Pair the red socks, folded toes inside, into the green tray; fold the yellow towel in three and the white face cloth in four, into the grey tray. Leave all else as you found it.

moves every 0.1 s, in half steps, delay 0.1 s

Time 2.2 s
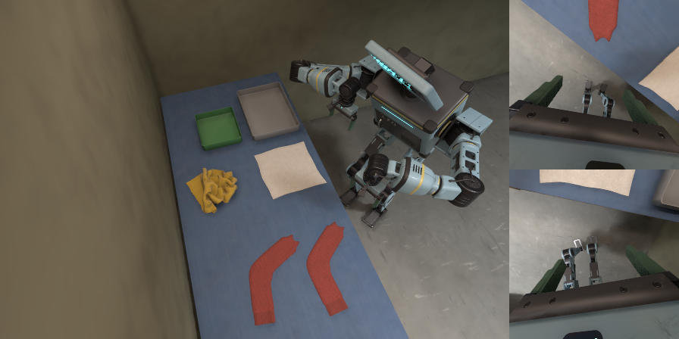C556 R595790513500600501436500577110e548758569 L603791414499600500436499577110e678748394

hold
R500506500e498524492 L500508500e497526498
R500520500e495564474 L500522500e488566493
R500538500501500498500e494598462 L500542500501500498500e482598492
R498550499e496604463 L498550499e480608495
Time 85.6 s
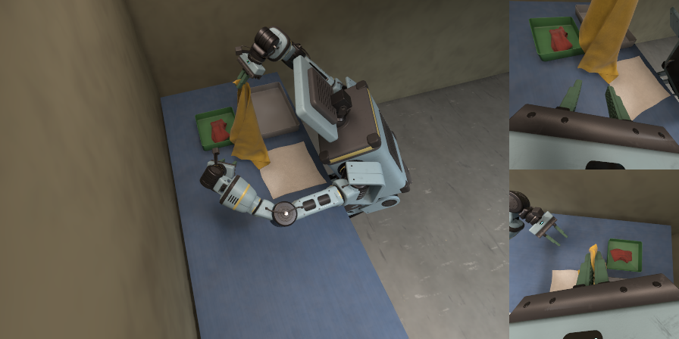C556 R476720502444580479443482580004e537729561 L462783457525560576595500469045e517776392

R504494494510478506500 L472460506506512500500
R502496496506486504500 L482474502504508500500
hold
R500500500502498500500
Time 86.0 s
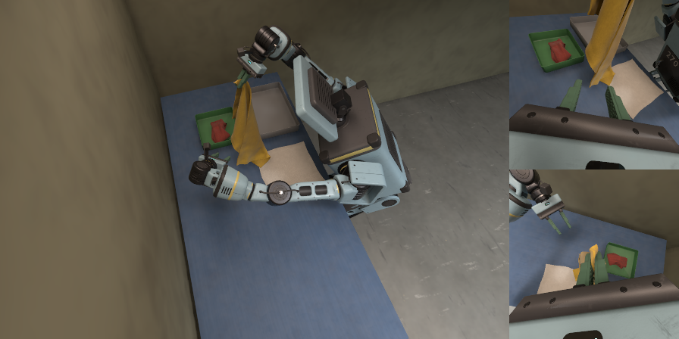C556 R476719501444580476435476572004e537729561 L458777458531557576593500462045e514769405

hold
hold
hold
hold
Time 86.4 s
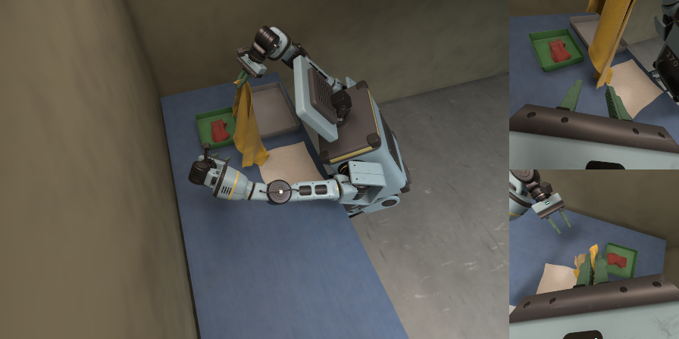C556 R476720501445580477435476572004e537728561 L458777458531557576593500463045e514769405

hold
hold
hold
hold
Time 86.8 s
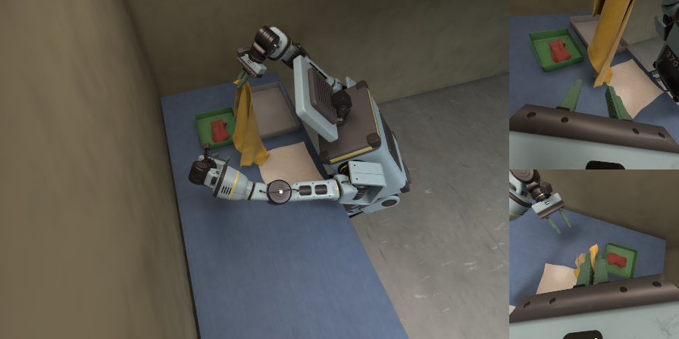C556 R476720501445580477435476572004e537728561 L458777458531557576593500463045e514769405

hold
hold
hold
hold
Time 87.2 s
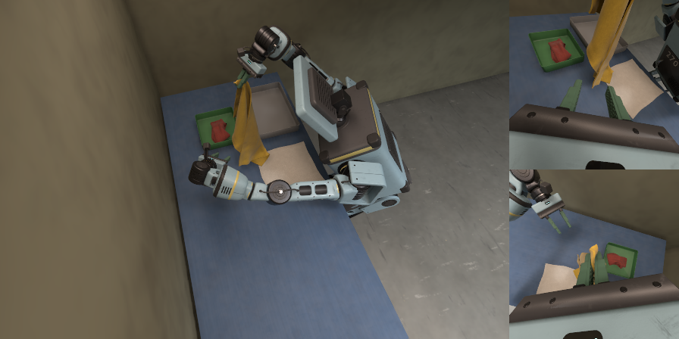C556 R476720501445580477435476572004e537728561 L458777458531557576593500463045e514769405

hold
hold
hold
hold
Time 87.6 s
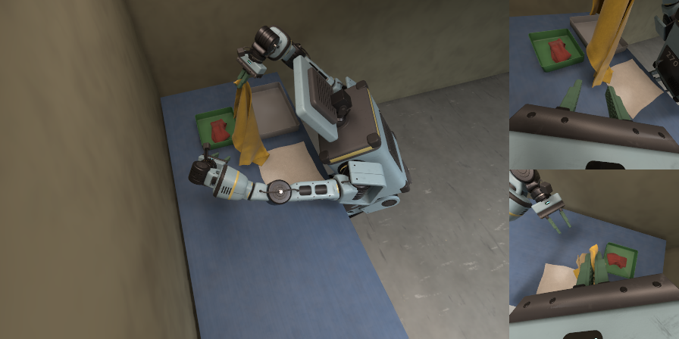C556 R476720501445580477435476572004e537728561 L458777458531557576593500463045e514769405

hold
hold
hold
hold
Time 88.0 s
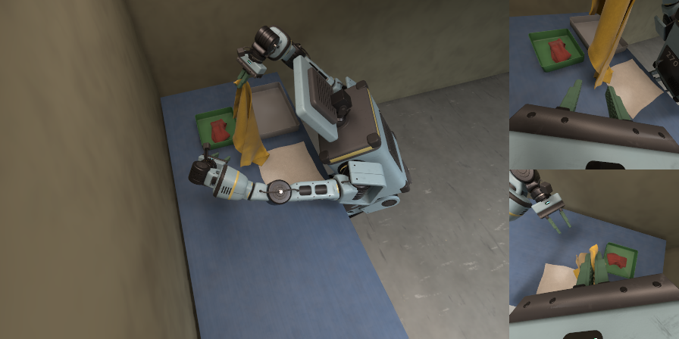C556 R476720501445580477435476572004e537728561 L458777458531557576593500463045e514769405

hold
hold
hold
hold
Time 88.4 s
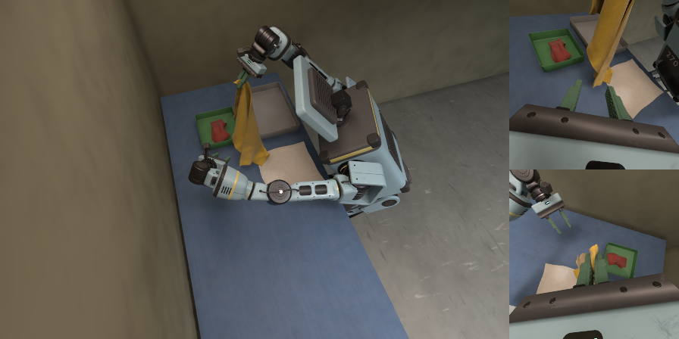C556 R476720501445580477435476572004e537728561 L458777458531557576593500463045e514769405

hold
hold
hold
hold
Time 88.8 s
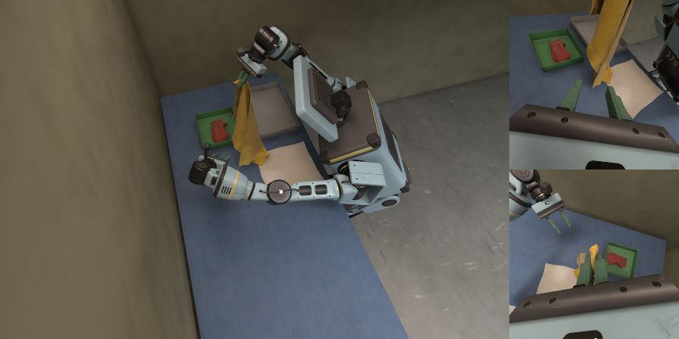C556 R476720501445580477435476572004e537728561 L458777458531557576593500463045e514769405

hold
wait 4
B500502502
B499506505
R500500498 B498511508
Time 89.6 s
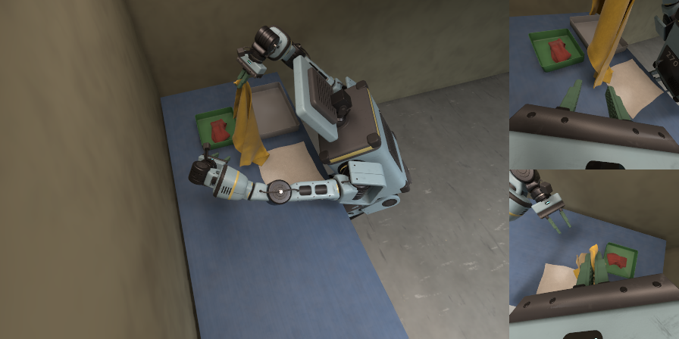C556 R476720500445580476435476572004e536728560 L458777457530557576593500463045e515769404

B496516511
B496520514
B495524516
B494528519
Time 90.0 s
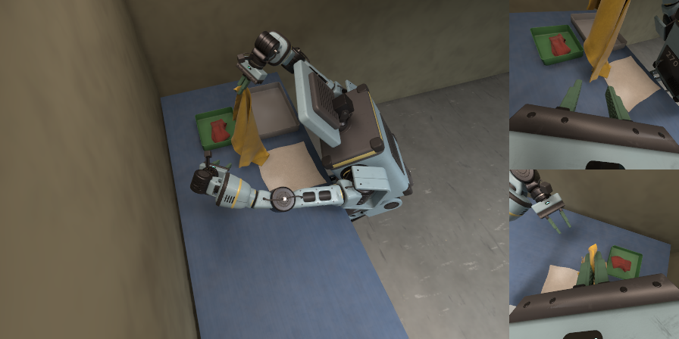C556 R477720488446580475432476570004e535728548 L461777444528557577594500466045e520769391

B493530521
B493533524
B493535525
B492536526
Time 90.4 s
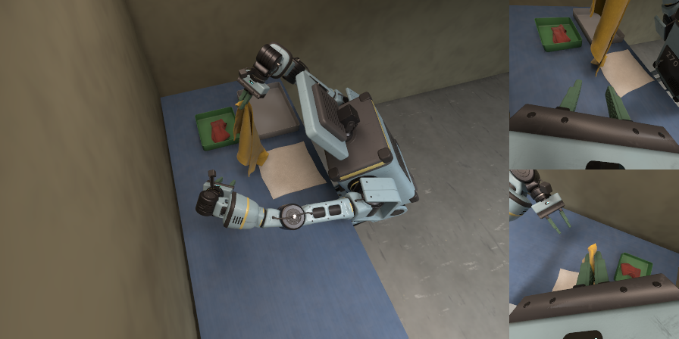C556 R480720465447580471428476565004e533728528 L466777420522557579596500473045e529769371

B492537526
B492538527
B492538527
B492537527
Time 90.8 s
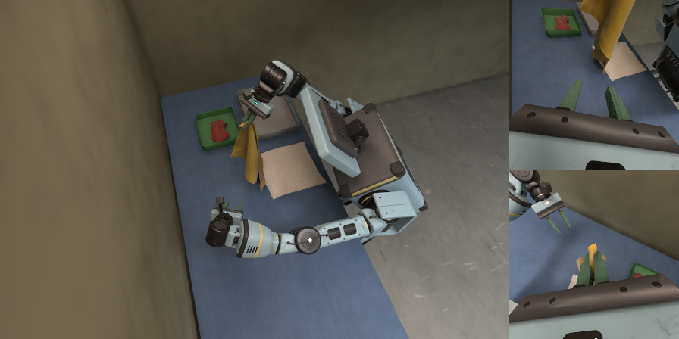C556 R484720441449580468424476560004e533728511 L474777396517557580598500479045e538769353

B492536525
B492534524
B493531522
B494528521
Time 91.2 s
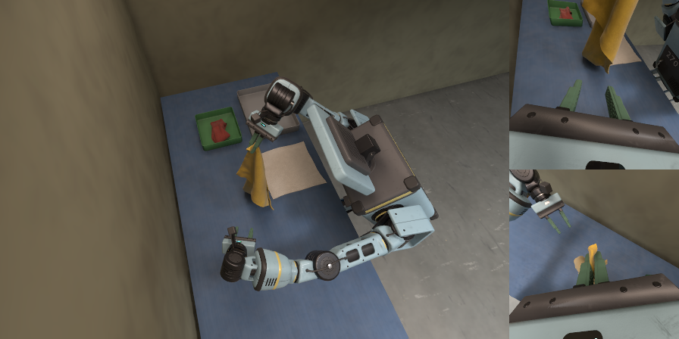C556 R491720415452580464419476554004e534728489 L484777369511557581599500487045e551769332

B495525518
B496522516
B497518513
B497514509
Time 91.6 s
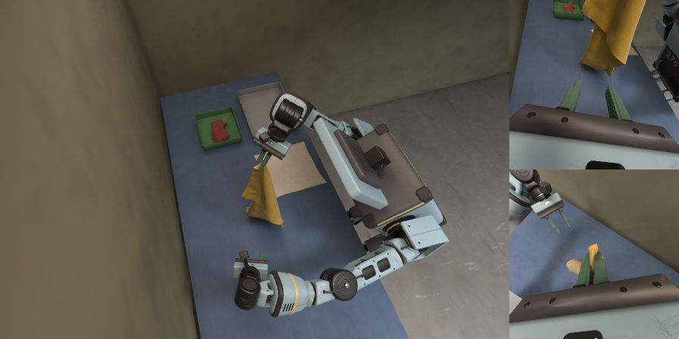C556 R497720397454580461416476549004e536728473 L493777351506557582600500493045e562769317

B498509506
hold
hold
hold
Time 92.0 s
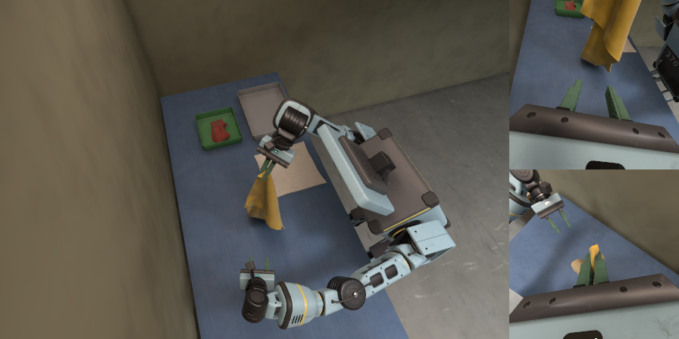C556 R500719390455580460415476547004e537728467 L496777344504557582600500495045e566769312

hold
hold
hold
hold
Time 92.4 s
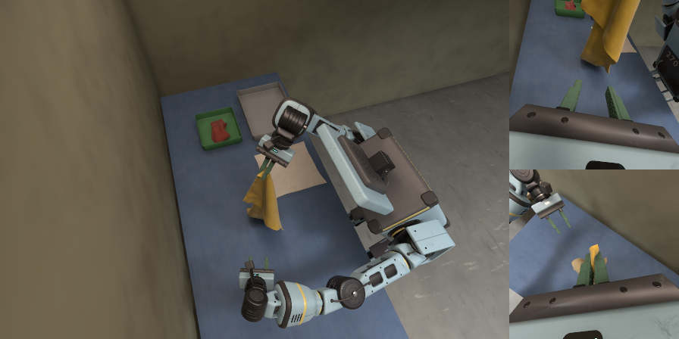C556 R499720391455580460415476548004e537728467 L496777344505557582600500494045e566769312

hold
hold
hold
hold
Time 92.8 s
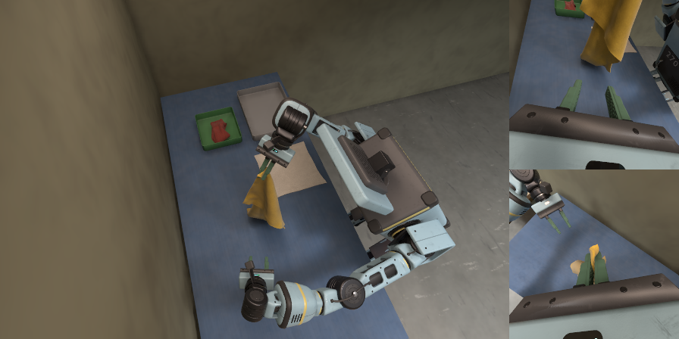C556 R499720391455580460415476547004e537728467 L496777344504557582600500495045e566769312

hold
hold
hold
hold
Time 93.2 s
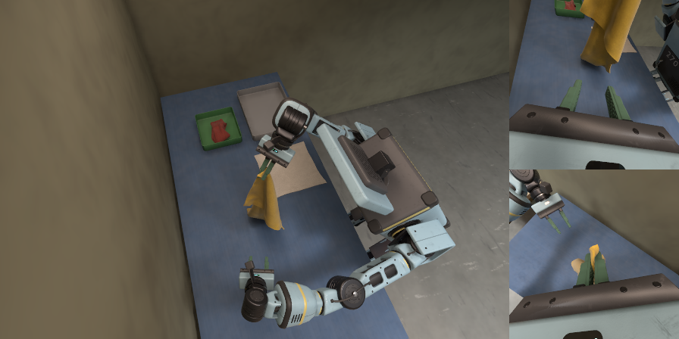C556 R499720391455580460415476547004e537728467 L496777344504557582600500495045e566769312

hold
hold
hold
hold
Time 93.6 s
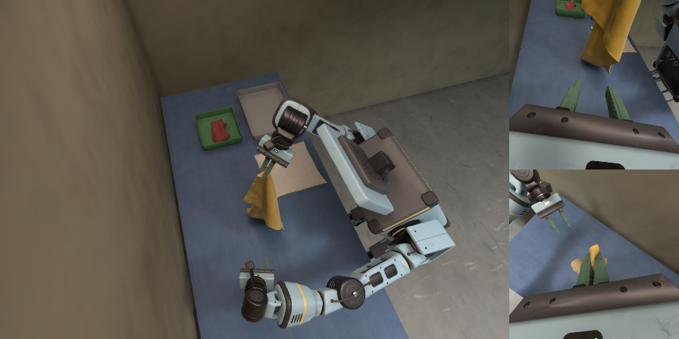C556 R499720391455580460415476547004e537728467 L496777344504557582600500495045e566769312

hold
hold
hold
hold
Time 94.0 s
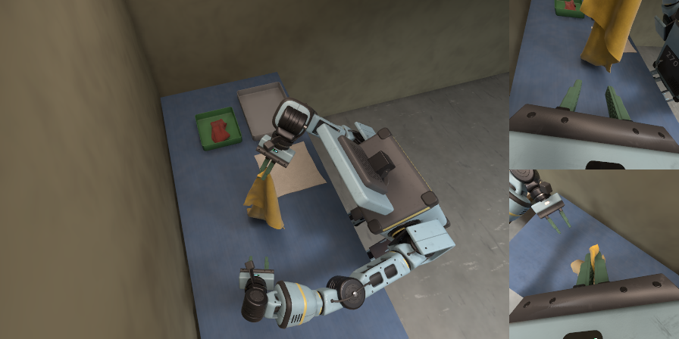C556 R499720391455580460415476547004e537728467 L496777344504557582600500495045e566769312

hold
hold
hold
hold
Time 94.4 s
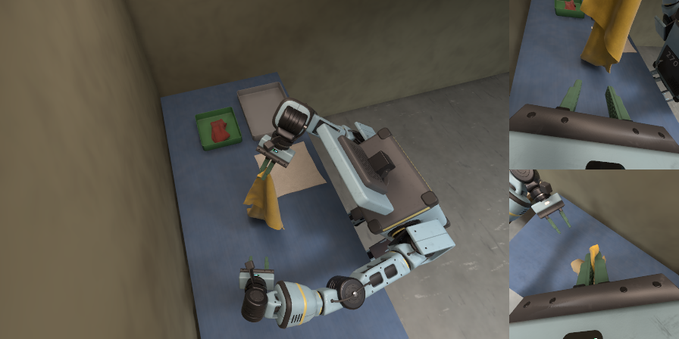C556 R499720391455580460415476547004e537728467 L496777344504557582600500495045e566769312

hold
hold
R515502492493490502500 L518502491500512500506
R530504485488482505500 L533504483500524500500
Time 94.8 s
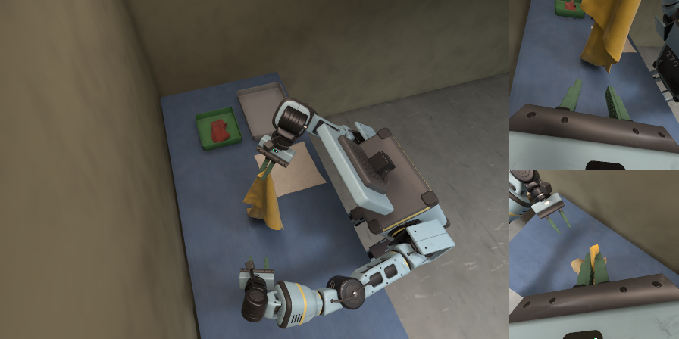C556 R499720391455580460415476547004e536729468 L496777344505557582600500494045e566769313

R530504486489484503500 L530504486500522500500
R520502490493488502500e491508508 L517502493500512500500e500486506
R516500490495490503500 L511502493500508500500e505482504
R515500492496490501500 L512502495500508500500e501480504
